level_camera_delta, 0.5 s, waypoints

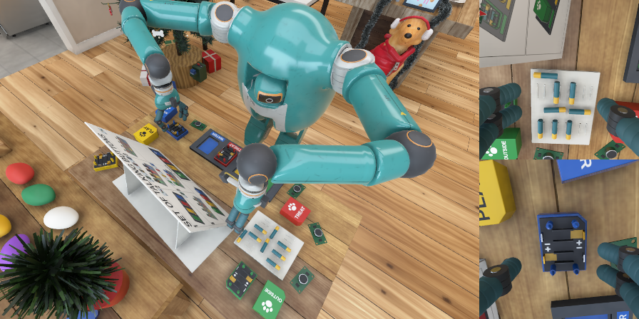R -231 646 626, 0 100 -1, 66 1 75, 71, tips 0 -45 146, 12 44 147, -12 44 147. L 41 571 233, -1 100 1, 60 0 80, 71, tips 0 45 146, 12 -43 147, -12 -43 146. Base. Camera 711, 3 82 58, 100 -4 0

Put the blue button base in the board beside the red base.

R501506502500500500501t500499500i500501500m500501500 L528503390499500499501t500501500i500499500m500500500 B500500500
